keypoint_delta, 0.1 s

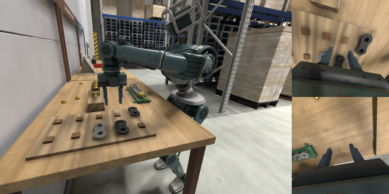R -213 143 1231, 0 100 -1, -28 1 96, 55. L -131 214 532, 0 100 2, 94 -1 34, 48. Base. Camera 307, 1 33 94, 100 -4 0

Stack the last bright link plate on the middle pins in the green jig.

R500500500 L490502450498500500498500500 B500500500
